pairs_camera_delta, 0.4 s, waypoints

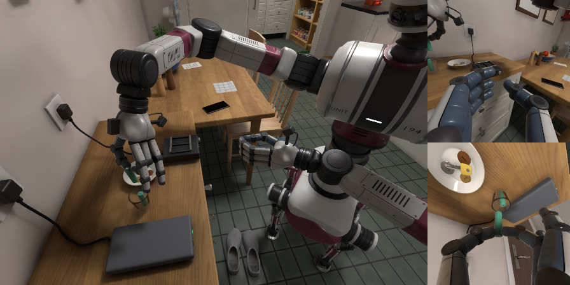R -199 68 488, -16 94 29, 85 28 -43, 7, tips 0 -14 130, 23 78 145, 0 11 130, -23 78 145. L 97 0 607, -85 -26 45, 51 -59 62, 15, tips 0 18 145, 23 -15 146, 0 -15 146, -23 -16 147. Camera 502, -4 -74 -67

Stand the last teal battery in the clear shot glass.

R: position x=-5 y=+23 z=+4 rotation rx=-4.6 ry=-7.3 rz=+0.6 grip=-7 thumb thumb_x=+0 thumb_y=+6 thumb_z=-4 index index_x=+0 index_y=+0 index_z=+0 middle middle_x=+0 middle_y=-11 middle_z=-7 ring ring_x=+0 ring_y=+1 ring_z=+0 | L: position x=-1 y=+0 z=+0 rotation rx=+0.4 ry=+0.2 rz=-0.2 thumb thumb_x=+0 thumb_y=+0 thumb_z=+0 index index_x=+0 index_y=+0 index_z=+0 middle middle_x=+0 middle_y=+0 middle_z=+0 ring ring_x=+0 ring_y=+0 ring_z=+0
